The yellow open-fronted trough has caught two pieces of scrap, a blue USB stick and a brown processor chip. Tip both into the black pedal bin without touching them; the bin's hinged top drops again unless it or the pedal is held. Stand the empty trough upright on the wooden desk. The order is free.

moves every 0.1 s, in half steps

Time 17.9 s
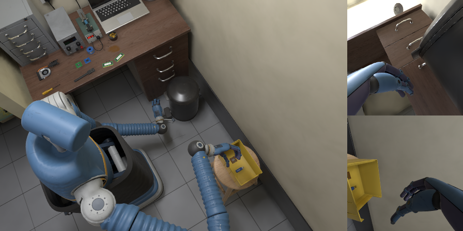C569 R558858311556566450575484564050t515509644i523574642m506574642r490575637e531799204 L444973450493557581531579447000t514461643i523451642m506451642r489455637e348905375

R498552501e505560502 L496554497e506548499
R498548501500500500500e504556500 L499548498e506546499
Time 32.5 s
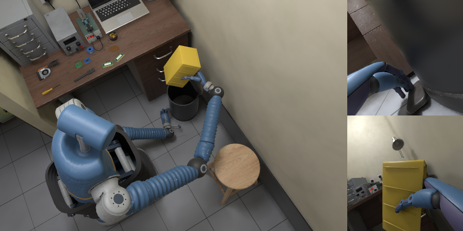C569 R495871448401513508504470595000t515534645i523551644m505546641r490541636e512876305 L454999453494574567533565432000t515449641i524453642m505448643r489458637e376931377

R478464495505502473500m500497498r500497498
R474458492507502468500
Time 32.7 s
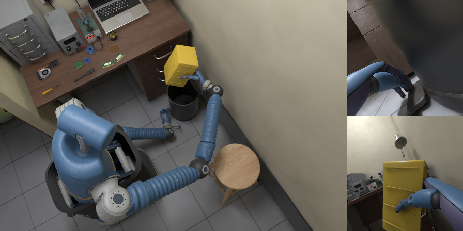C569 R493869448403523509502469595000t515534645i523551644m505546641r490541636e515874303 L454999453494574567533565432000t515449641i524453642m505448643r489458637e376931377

R472454491508504465500e539456479 L496504502
R474452488507504463500e544448477 L496500502
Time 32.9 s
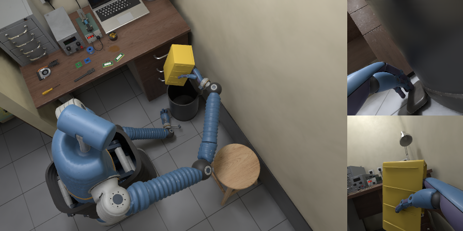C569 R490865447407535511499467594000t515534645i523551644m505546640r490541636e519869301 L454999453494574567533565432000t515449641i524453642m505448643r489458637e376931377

R477446484506504462500e544444477 L496494502
R483446477506502462500 L496488502
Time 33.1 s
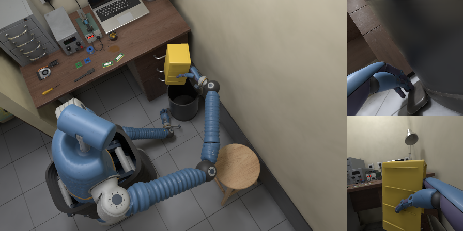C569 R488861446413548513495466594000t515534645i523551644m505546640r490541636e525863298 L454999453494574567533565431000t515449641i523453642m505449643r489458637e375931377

R491438471505502464500 L498480501
R495436467505502464500 L500474500
